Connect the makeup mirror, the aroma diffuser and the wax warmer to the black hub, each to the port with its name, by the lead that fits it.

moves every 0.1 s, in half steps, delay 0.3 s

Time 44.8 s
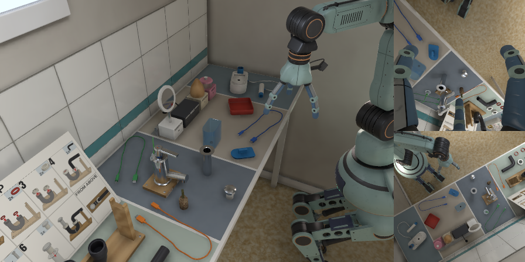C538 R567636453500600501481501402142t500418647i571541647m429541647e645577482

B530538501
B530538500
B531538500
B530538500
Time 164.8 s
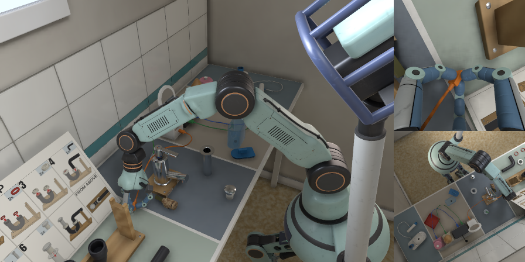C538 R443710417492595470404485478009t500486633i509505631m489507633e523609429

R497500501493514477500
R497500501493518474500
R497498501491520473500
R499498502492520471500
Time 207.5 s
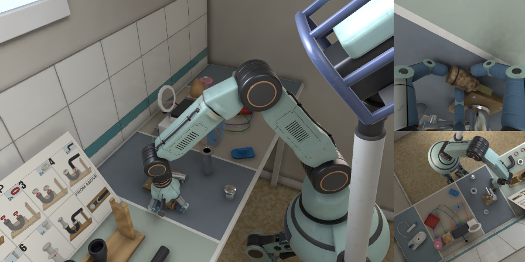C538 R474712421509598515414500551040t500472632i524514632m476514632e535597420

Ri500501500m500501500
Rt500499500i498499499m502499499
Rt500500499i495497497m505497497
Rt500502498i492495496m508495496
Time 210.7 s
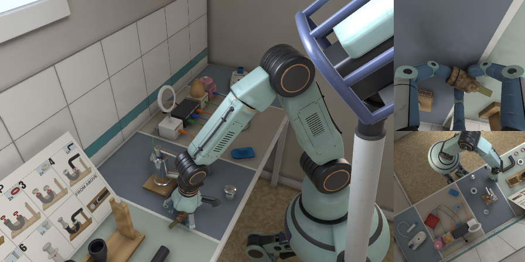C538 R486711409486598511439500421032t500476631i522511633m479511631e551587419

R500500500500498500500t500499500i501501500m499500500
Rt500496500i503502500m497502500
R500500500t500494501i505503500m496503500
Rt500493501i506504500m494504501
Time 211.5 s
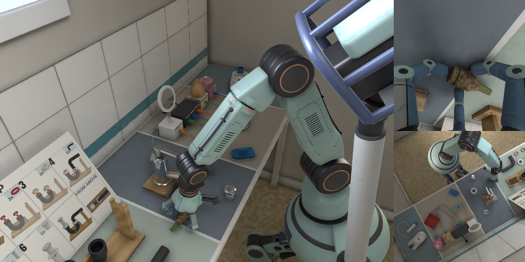C538 R486712409486598510445500417046t500469632i528515633m473515633e551587419

R501480498
R499472494503500499500
R494468491506500494500t500504500i496498500m505498500
R491476487511502486500
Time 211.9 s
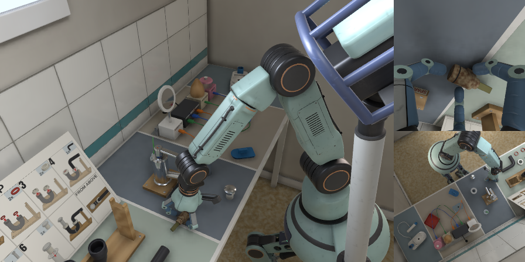C538 R486710409486598510445500417048t500468632i528516633m473516633e553586419

R489486484518502479500i495497500
R487494482522502476500i499499500m500499500
R489498481523504475500t500504499i497498498m503498498
R489498481524504473500t500501500i499500500m500499500
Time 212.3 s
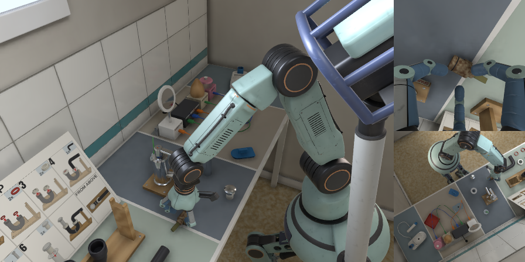C538 R485705408492598516444509418041t500471633i525515633m476514633e552586418

R489500481526502474500t500502500i497498499m503498499
R490504482525502476500t500503499i495497498m505497498
R490506482522502476500t500500501i500500501m500501500
R489506484522502476500m498501501
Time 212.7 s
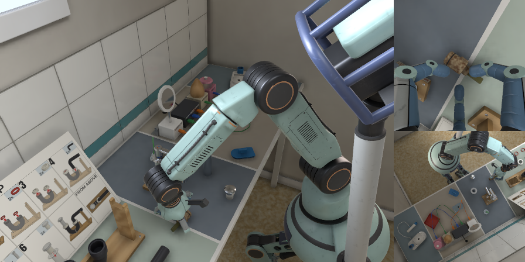C538 R482704404514592536447538424036t500474632i522513632m478512632e538596409

R491508485522502476500t500498501
R493508486518502479500
R493508488515502484500i501500500
hold
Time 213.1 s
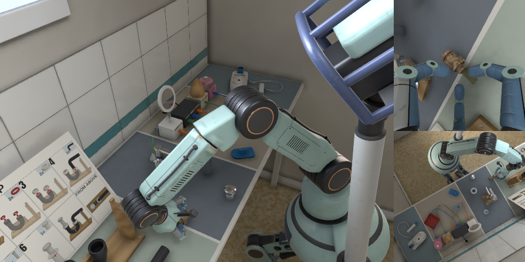C538 R480705400530581551455559433035t500474633i522513633m478512632e527608401

hold
R500500500500500500500
R500500500
hold
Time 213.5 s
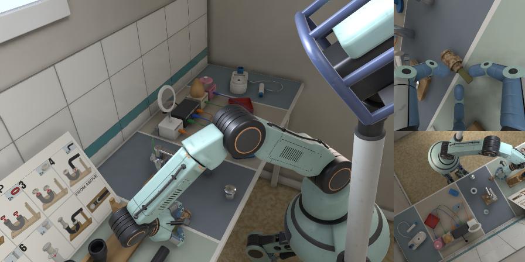C538 R480705399536574556459567438036t500474633i523513633m477513632e522614398

R501506503
R500514504500502500500
R498516506
R498516506500502500500
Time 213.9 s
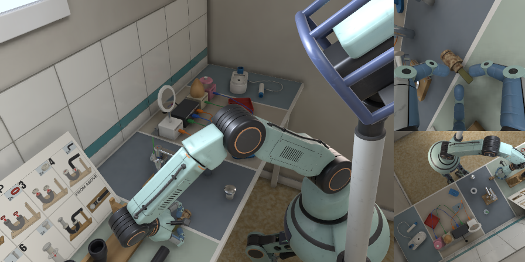C538 R480706399537574556459567438036t500474633i523513633m477513632e522614398

R500514504
R501512503501502498500
R501508503
R499504502
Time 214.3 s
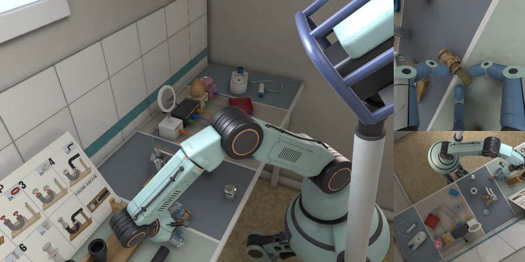C538 R479709400538574555458567439036t500474633i523513633m477513632e521616398

hold
hold
Rt500506500i495498500m504498500
hold
Ri495498500m504498500
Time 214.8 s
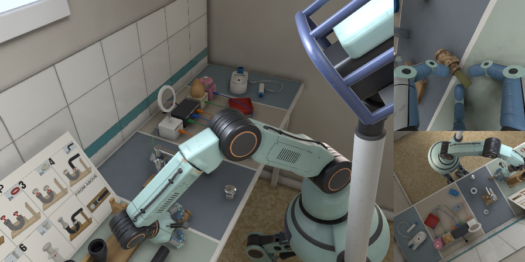C538 R479710401538574555458568439036t500474633i523513633m477513632e520617398

Rt500503500i495497500m504498500
Rt500503500i495497500m504498500
Rt500503500i495497500m504498500
Rt500498500i495497500m504498500
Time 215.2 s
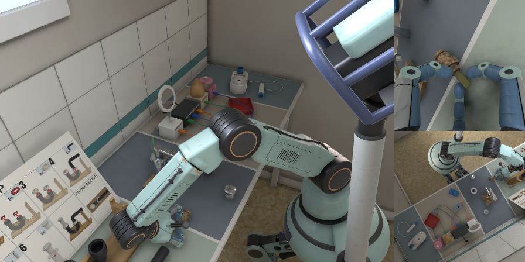C538 R479710401538574555458567439026t500479633i517510633m482510633e520617398

Ri495497500m504498500
Ri498498500m502499500
Rt500503499i497499497m502499498
Rt500506497i495498495m505498496
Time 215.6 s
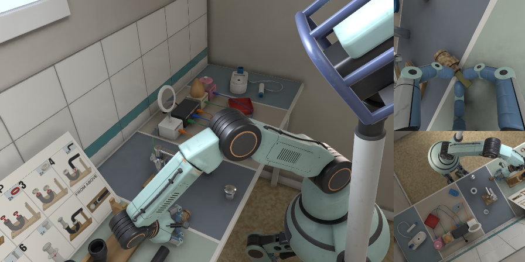C538 R479710401538574555458567439019t500480633i512507633m485508633e520617398

Rt500508497i493497494m507497495
hold
Ri493497496m507497496
hold
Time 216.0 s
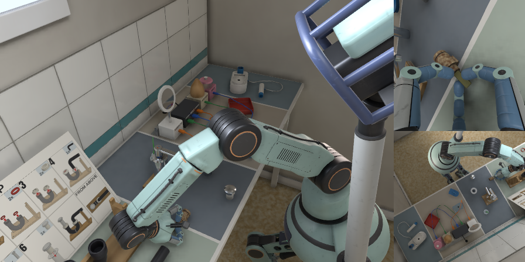C538 R479710401538574555458567439014t500484631i511505632m486507632e520617398

hold
hold
hold
hold
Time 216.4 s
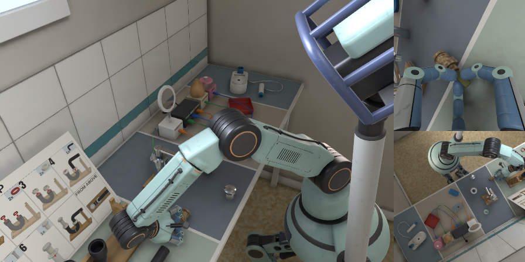C538 R479710401538574555458567439010t500487630i512504632m487505631e520617398

hold
R500500500499500502500
R502496501495500504500
R501490503488500507500
R502486504484500511500
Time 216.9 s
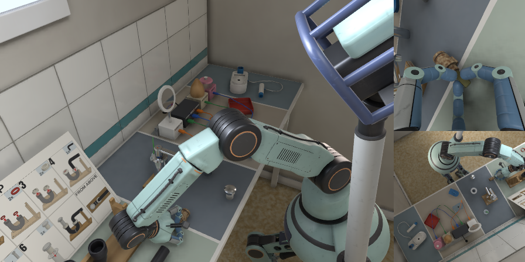C538 R479710401538574555458567439010t500487630i512504632m487505631e520617398

R503480507479500515500
R505476508475500517500
R506474509474500519500
R507476512473500520500
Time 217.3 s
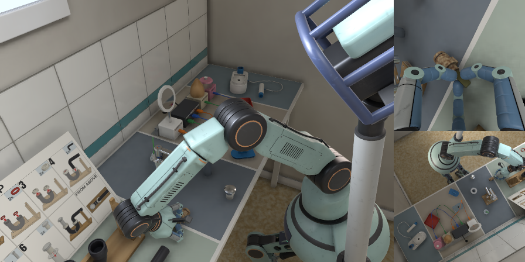C538 R480708401532583546453556432010t500487630i512504632m487505631e525609402

R505480508476500515500
R502490504488502507500
R500498500
R500500500500500500500
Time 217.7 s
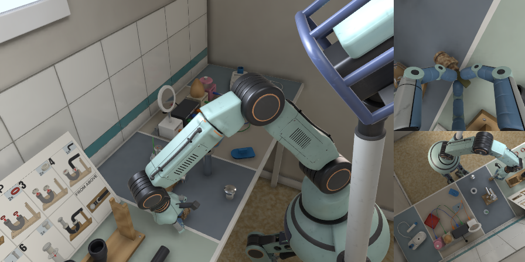C538 R481703403520594529447535423010t500487630i512504632m487505631e536597410

hold
hold
hold
R501498503495500504500
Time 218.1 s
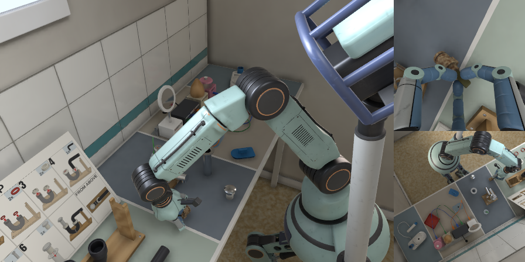C538 R481703403519594528446534423010t500487630i512504632m487505631e536597411

R501494506488502507500
R503490509481504511500
R505488510474504514500
R507488514470504517500
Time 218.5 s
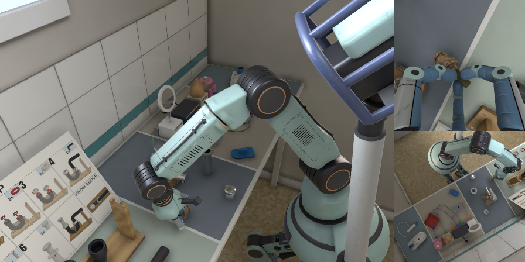C538 R481703403517596524445529422010t500487630i512504632m487505631e538595412

R507488514470504517500
R507488514472504518500
R506490516472504518500
R508492517470504517500
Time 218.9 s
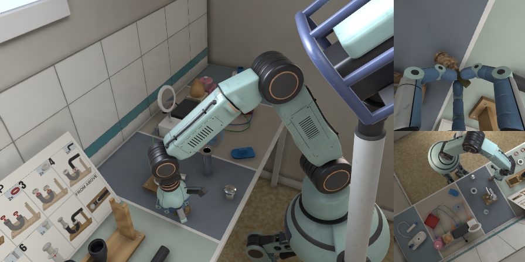C538 R482700405506600503441506420010t500487630i512504632m487505631e548589419

R510492518471504515500
R510494518470504517500
R510496518472504518500
R510496518472504518500
